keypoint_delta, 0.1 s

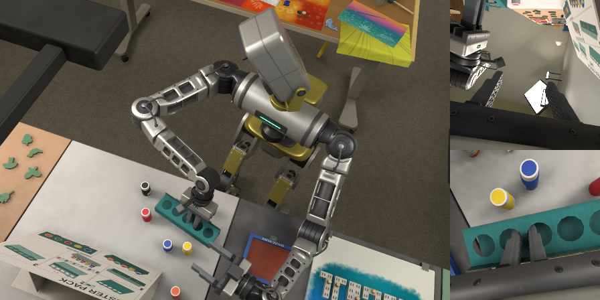R -13 1170 397, -19 93 -32, -83 2 55, 13. L 27 1029 255, -83 1 56, -56 -18 -81, 70. Base. Camera 1240, 7 86 50, 100 -8 0

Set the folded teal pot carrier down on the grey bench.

R505523501496500504505500498 L500499500
